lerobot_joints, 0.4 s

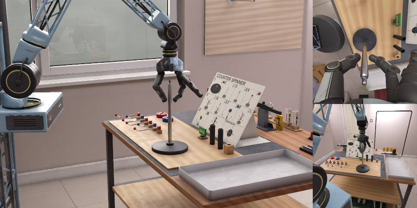R joints -5 23 12 110 -7 47 15, 645 149 242, 0 0 -100, 100 9 0, 23, tips 0 -25 176, 30 124 157, 0 22 178, -30 125 157. Torso joints 480. Base. Camera 564 -1870 702, 1 97 -24, 100 -1 -1
{"j1.pos": -4.9, "j2.pos": 23.4, "j3.pos": 11.7, "j4.pos": 109.7, "j5.pos": -6.6, "j6.pos": 47.4, "j7.pos": 14.8, "grip.pos": 15, "thumb_x.pos": 0.0, "thumb_y.pos": -24.5, "thumb_z.pos": 175.9, "index_x.pos": 30.3, "index_y.pos": 124.1, "index_z.pos": 157.3, "middle_x.pos": 0.0, "middle_y.pos": 22.0, "middle_z.pos": 178.0, "ring_x.pos": -30.3, "ring_y.pos": 124.6, "ring_z.pos": 157.1, "t1.pos": 479.9, "forward.pos": 0.0, "left.pos": 0.0, "turn_left.pos": 0.0}

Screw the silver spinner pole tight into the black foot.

{"j1.pos": 2.2, "j2.pos": 24.3, "j3.pos": 20.4, "j4.pos": 109.6, "j5.pos": -11.5, "j6.pos": 48.0, "j7.pos": -21.3, "grip.pos": 15, "thumb_x.pos": 0.0, "thumb_y.pos": -24.5, "thumb_z.pos": 175.9, "index_x.pos": 30.3, "index_y.pos": 124.5, "index_z.pos": 156.8, "middle_x.pos": 0.0, "middle_y.pos": 22.5, "middle_z.pos": 178.0, "ring_x.pos": -30.3, "ring_y.pos": 124.5, "ring_z.pos": 157.3, "t1.pos": 479.9, "forward.pos": 0.0, "left.pos": 0.0, "turn_left.pos": 0.0}
